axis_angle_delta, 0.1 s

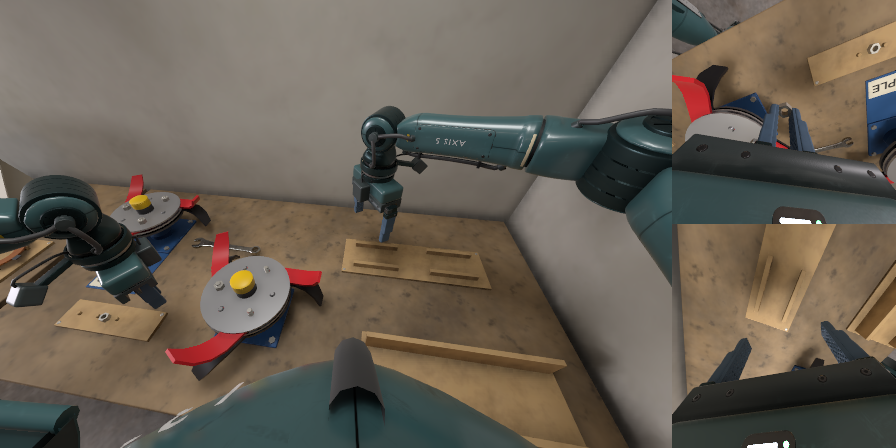R 511 -51 166, 0 0 -100, -87 -49 0, 98. L 310 346 142, 0 1 -100, 63 77 1, 16. Base. Camera 112 5 527, 73 4 -68, 6 -100 0

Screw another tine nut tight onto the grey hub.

right position: 0.0 0.0 0.0
left position: -0.2 -5.3 0.0; rotation: -0.02 0.00 1.00 21.5; gripper: 0.9
